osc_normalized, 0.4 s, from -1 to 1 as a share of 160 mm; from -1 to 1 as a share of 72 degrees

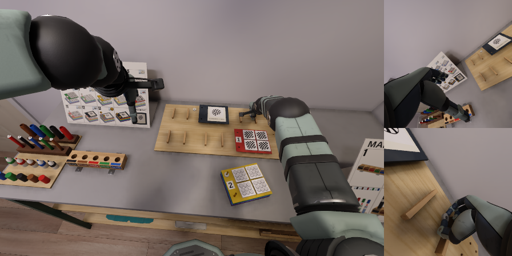R 664 -449 807, 1 -15 -99, 96 -28 5, 5, tips 15 26 90, 16 51 91, 6 36 56, -8 32 49. L 476 60 1153, 0 0 -100, -100 0 0, 81, tips 13 10 103, 18 -89 104, 3 -89 105, -11 -90 102. Base. Camera 129 -17 1457, 62 -13 -77, -21 -98 0

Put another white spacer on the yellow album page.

[-0.003, 0.002, 0.212, 0.000, 0.000, 0.000, 1.00, 0.000, 0.000, 0.000, 0.000, 0.000, 0.000, 0.000, 0.000, 0.000, 0.000, 0.000, 0.000, 0.000, -0.001, 0.000, 0.000, 0.000, 0.000, -1.00, 0.000, 0.000, 0.000, 0.000, 0.000, 0.000, 0.000, 0.000, 0.000, 0.000, 0.000, 0.000, 0.000, 0.000, 0.000]
